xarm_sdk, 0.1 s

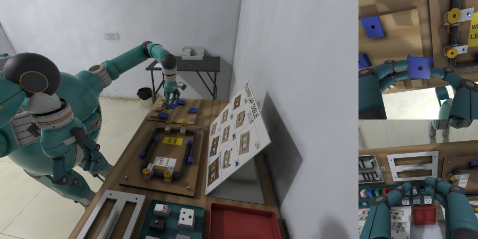R 409 -346 238, 0 0 -100, 1 100 0, 28, tips 0 -23 146, 12 22 146, -12 22 147. L 479 236 102, 0 0 -100, -23 -97 0, 40, tips 0 31 130, 12 -26 131, -12 -26 131. Base. Camera 694 -573 563, -18 82 -55, 98 19 -4
right.set_servo_cartesian([408.8, -346.2, 238.1, -180.0, 0.3, 179.1])
right.set_gripper_position(189)
right.move_thumb(0.0, -23.3, 145.8)
right.move_index(11.5, 21.9, 146.4)
right.move_middle(-11.5, 21.8, 146.8)
left.set_servo_cartesian([479.0, 236.0, 101.7, -179.8, -0.1, -13.5])
left.set_gripper_position(271)
left.move_thumb(0.0, 31.3, 129.9)
left.move_index(11.5, -25.9, 131.0)
left.move_middle(-11.5, -25.9, 131.1)
base.move(0.0, 0.0, 0.0)

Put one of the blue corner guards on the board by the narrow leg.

right.set_servo_cartesian([408.9, -346.3, 238.1, -180.0, 0.3, 179.2])
right.move_index(11.5, 22.3, 146.3)
right.move_middle(-11.5, 21.8, 146.9)
left.set_servo_cartesian([468.9, 181.7, 101.7, -179.8, -0.1, -0.5])
left.set_gripper_position(172)
left.move_thumb(0.0, 21.4, 125.9)
left.move_index(11.5, -17.9, 128.0)
left.move_middle(-11.5, -17.9, 128.1)
base.move(0.2, 0.1, 0.0)
